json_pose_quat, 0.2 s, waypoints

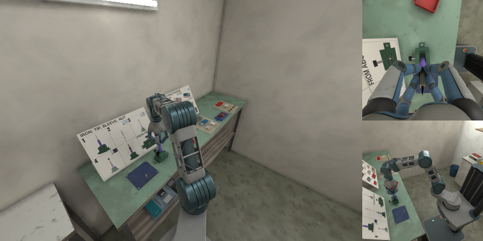R 531 -279 151, 0 0 -100, -69 72 0, 16, tips 0 -18 157, 18 0 158, 0 17 157, -17 0 157. Base. Camera 0 97 733, 56 -61 -56, -74 -68 0
{"arm": {"position": [0.531, -0.279, 0.151], "rotation": [0.001, -0.371, 0.929, -0.001], "gripper": 0.016, "thumb": [0.000, -0.018, 0.157], "index": [0.018, 0.000, 0.158], "middle": [0.000, 0.017, 0.157], "ring": [-0.017, 0.000, 0.157]}, "base": [0.000, 0.000, 0.000]}

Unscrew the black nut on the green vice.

{"arm": {"position": [0.530, -0.279, 0.152], "rotation": [0.001, -0.341, 0.940, 0.000], "gripper": 0.022, "thumb": [0.000, -0.022, 0.157], "index": [0.022, 0.000, 0.158], "middle": [0.000, 0.021, 0.157], "ring": [-0.021, 0.000, 0.157]}, "base": [0.000, 0.000, -0.001]}
